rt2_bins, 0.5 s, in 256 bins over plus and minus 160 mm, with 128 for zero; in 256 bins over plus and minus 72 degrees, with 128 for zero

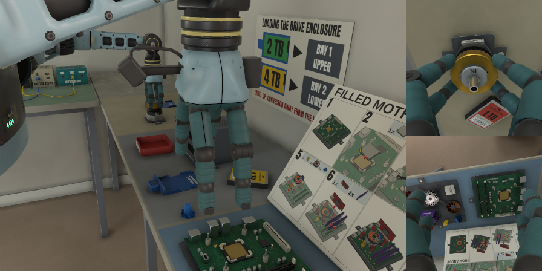R 420 -374 1073, 0 0 -100, 0 100 0, 112, tips 19 -66 131, 19 66 131, -19 66 131, -19 -66 131. L 454 523 888, 0 0 -100, -5 100 0, 40, tips 20 27 130, 19 -29 131, -19 -28 131, -19 28 131. Base. Camera 329 -697 1248, 24 90 -38, 97 -25 2

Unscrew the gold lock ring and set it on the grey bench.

0 128 128 128 128 128 128 0 128 128 128 128 128 128 128 128 128 128 128 128 128 128 129 128 128 189 198 128 128 128 128 128 128 128 128 128 128 128 128 128 128 128
